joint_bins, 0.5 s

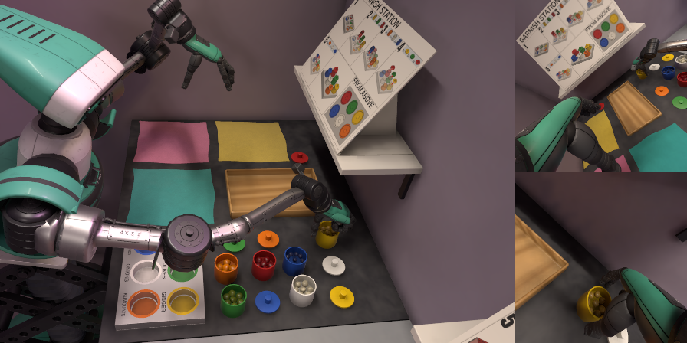R joints 93 10 -75 47 -124 58 -151, 756 -48 832, 2 1 -100, 98 18 2, 78, tips 15 3 126, 24 95 126, 6 95 125, -10 40 65, -21 39 58. L joints 113 57 -46 122 87 -115 59, 417 202 1138, 0 1 -100, -100 -1 0, 96, tips 15 12 123, 21 -106 124, 4 -106 125, -13 -107 122, -28 -104 102. Torso joints 159. Base. Camera 381 -820 1694, 15 76 -64, 99 -12 10

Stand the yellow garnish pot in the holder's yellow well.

127 122 128 116 131 127 122 195 128 129 128 128 129 128 129 127 128 128 128 128 128 128 129 128 128 128 128 128 128 128 255 128 128 128 128 128 128 128 128 128 128 128 128 128 128 128 128 128 128 128
